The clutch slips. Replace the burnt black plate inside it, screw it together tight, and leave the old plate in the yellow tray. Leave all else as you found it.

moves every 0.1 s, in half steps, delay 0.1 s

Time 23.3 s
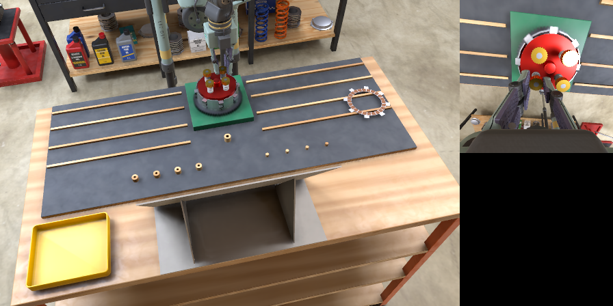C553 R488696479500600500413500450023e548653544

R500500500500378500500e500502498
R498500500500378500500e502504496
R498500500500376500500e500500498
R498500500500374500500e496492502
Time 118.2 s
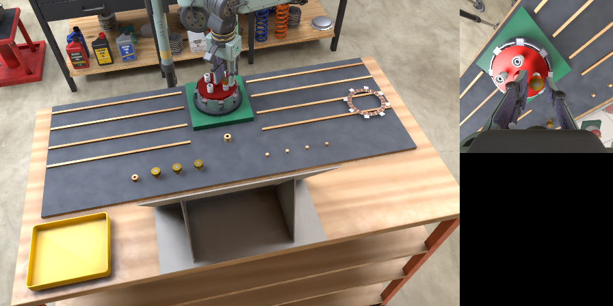C553 R490697467500600500572500430030e550661530

R500500500500586500500e500496504
R500500500500542500500
R500500500500478500500
R498500500500420500500
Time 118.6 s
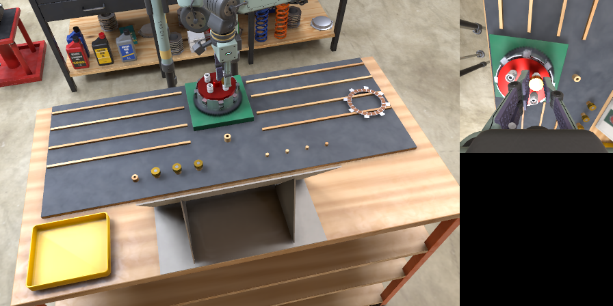C553 R490697467500600500531500405023e550659531

R498500500500386500500
R498500500500378500500e488462524
R498500500500378500500e498492506
R498500500500378500500e502504500
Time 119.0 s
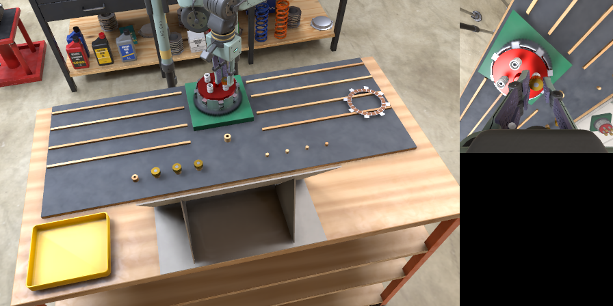C553 R490697467500600500589500455023e547652536

R498500500500378500500e502504498
R498500500500378500500e502504498
R500500498498380500500e500498502
R500500498500380500500e500498502
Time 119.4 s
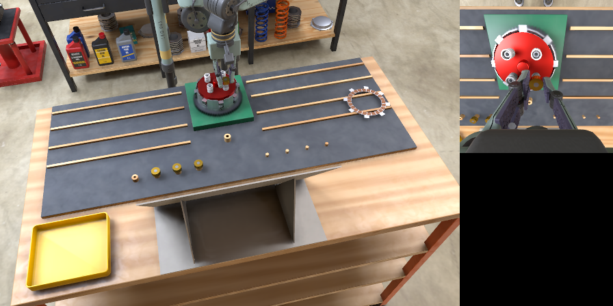C553 R490697467500600500592500540023e547652536

R500500498500378500500e500502498
R500500498500378500500e502506496
R500500500500380500500e500498502
R500500500500378500510e498494504
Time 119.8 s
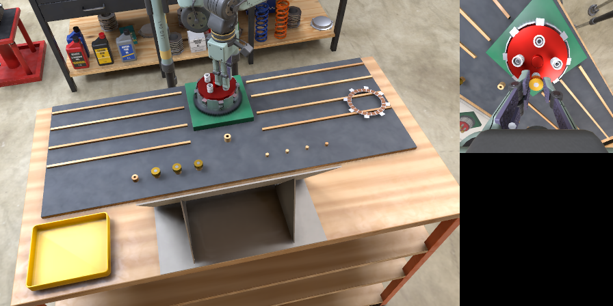C553 R490697467500600500529500596023e547652536

R500500500500412500507
R500500500500454500500
hold
R500500500500496500500
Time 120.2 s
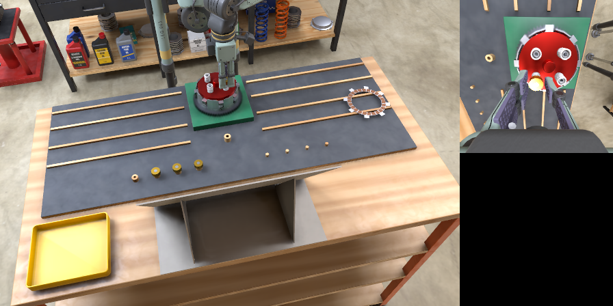C553 R490697467500600500476500597030e546649537

hold
hold
hold
hold
R500500500500550500500e514534478
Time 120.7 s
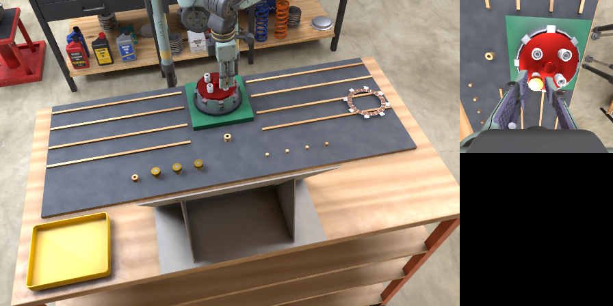C553 R490697467500600500476500597030e546649537

R500500500500600500500
R500502498500622500500
R500500500500622500500e513544472
R500500500500624500500e502514490
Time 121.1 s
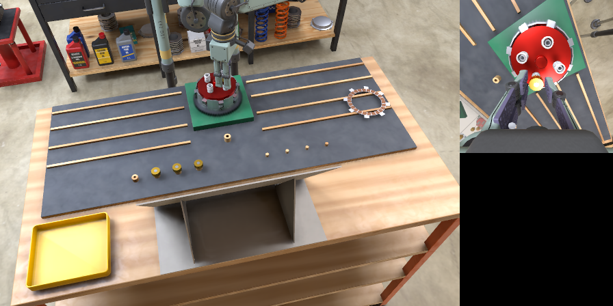C553 R490697467500600500541500591030e549659531

R500500500500624500500e500504496
R500500500500624500500e500502498
R500500500498622500500e500500500
R500500500498626500500e500498504
